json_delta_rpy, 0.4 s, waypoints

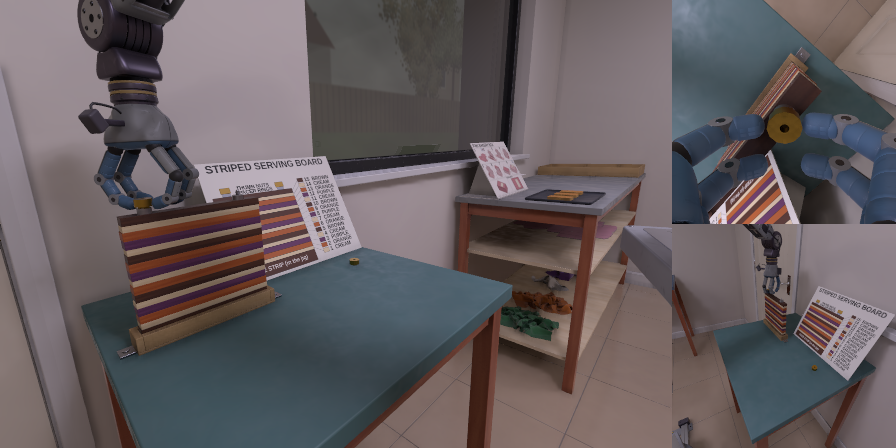R 877 34 1053, -1 0 -100, 93 37 -1, 27, tips 18 -22 131, 18 22 131, -18 21 130, -18 -22 131. Base. Camera 385 331 1132, 48 -85 -23, -87 -49 -4

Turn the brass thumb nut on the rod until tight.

{"arm": {"position": {"x": 10.5, "y": 10.0, "z": -0.2}, "rotation": {"roll": 0.6, "pitch": -0.2, "yaw": 45.4}, "thumb": {"thumb_x": -0.3, "thumb_y": -0.8, "thumb_z": 0.0}, "index": {"index_x": 0.0, "index_y": 0.3, "index_z": 0.2}, "middle": {"middle_x": 0.0, "middle_y": 0.2, "middle_z": 0.1}, "ring": {"ring_x": 0.0, "ring_y": -0.1, "ring_z": -0.1}}, "base": {"forward": -0.1, "left": -0.1, "turn_left": 0.0}}
